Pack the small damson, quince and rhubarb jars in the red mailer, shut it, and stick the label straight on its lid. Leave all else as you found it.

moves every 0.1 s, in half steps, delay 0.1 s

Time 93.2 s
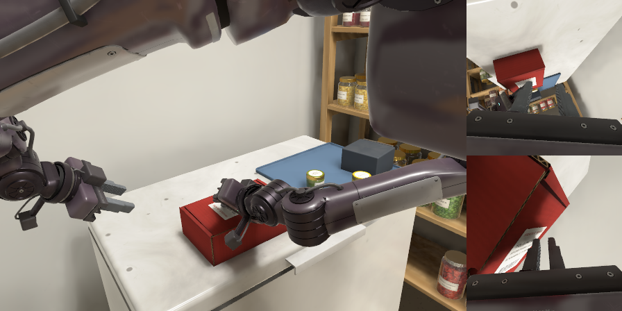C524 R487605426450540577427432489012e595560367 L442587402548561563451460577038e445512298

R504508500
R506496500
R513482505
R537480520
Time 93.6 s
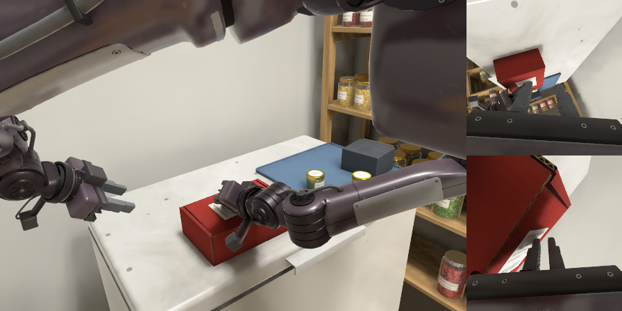C524 R487604426450541577427432489012e596560368 L442587403548561563451460577038e445512298

R554490531
R543512523e530504518
R516524508
R502520501
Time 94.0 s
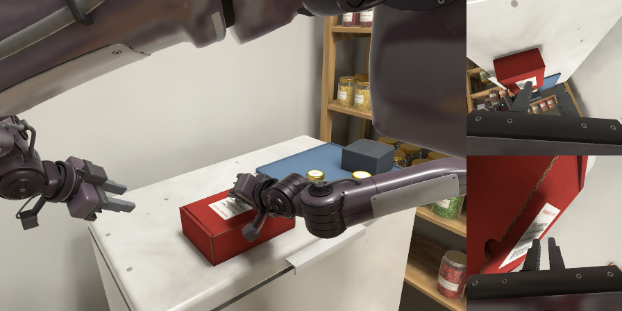C524 R495605431450540577428432489012e603561370 L442587403548561563451459577038e445512298

R500508500
R504496501
R511482506
R533480521
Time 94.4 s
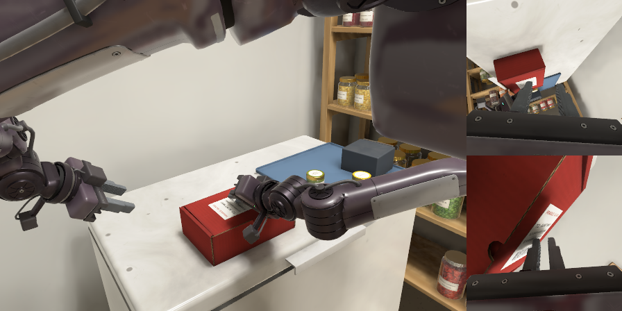C524 R495605431450541577427432489012e603561370 L442587402548561563451460577038e445512298

R553490531
R542512520
R517524506
R502520501
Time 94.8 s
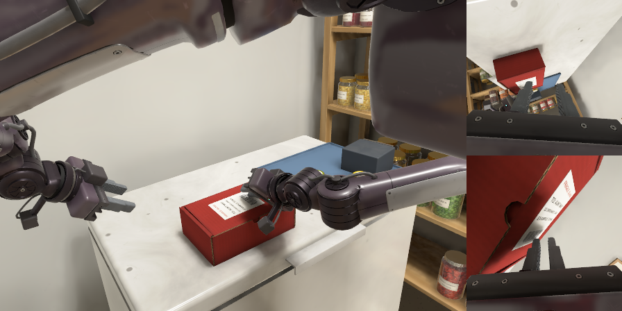C524 R503605436450541576427432489012e611561372 L442587403548561563451459577038e445512298

R500508500
R500496500e499498508
R500482500e503498510
R500482500
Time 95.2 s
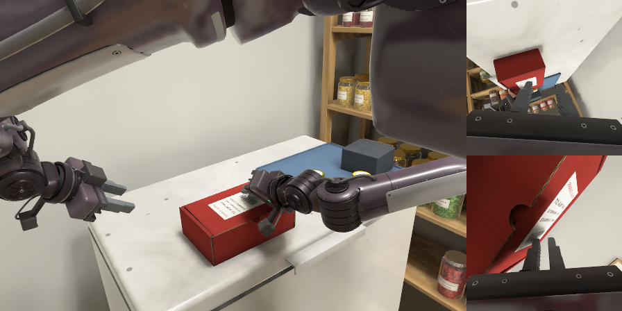C524 R503605436450541577427432489012e611561373 L442587403548561563451460577038e445512299

R503490497
hold
hold
R502474501500500500538
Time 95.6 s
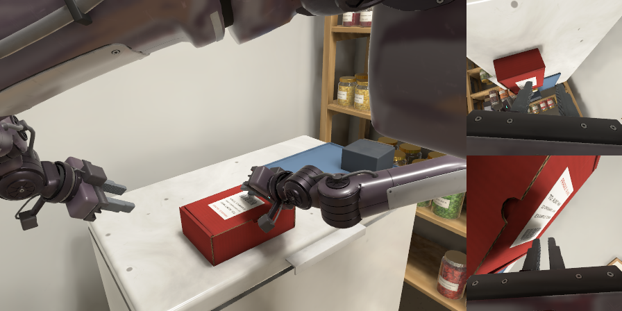C524 R503603436450541577427432489012e612561373 L442587402548561563451459577038e445512298

R504450500
R519434494
R537424488
R554426482e548496503
